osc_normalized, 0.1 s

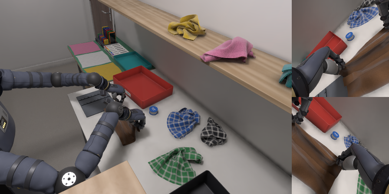R 676 -127 866, 10 0 -99, 95 29 10, 0, tips 16 44 124, 22 53 127, 4 48 125, -13 47 122, -28 49 110. L 658 79 868, 11 2 -99, -99 3 -11, 0, tips 15 -39 124, 24 -49 125, 7 -49 125, -10 -41 57, -21 -40 52. Base. Camera 429 -761 1588, 33 71 -62, 91 -42 1

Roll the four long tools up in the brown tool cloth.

[-0.051, -0.005, 0.020, 0.006, -0.027, 0.000, 0.99, 0.000, 0.000, 0.000, 0.000, 0.000, 0.000, 0.000, 0.000, 0.000, 0.000, 0.000, 0.000, 0.000, 0.000, 0.000, -0.052, -0.005, 0.020, -0.001, -0.024, 0.000, 1.00, 0.000, 0.000, 0.000, 0.000, 0.000, 0.000, 0.000, 0.000, 0.000, 0.004, -0.006, -0.005, -0.004, -0.008, -0.007, 0.000, 0.000, 0.000]
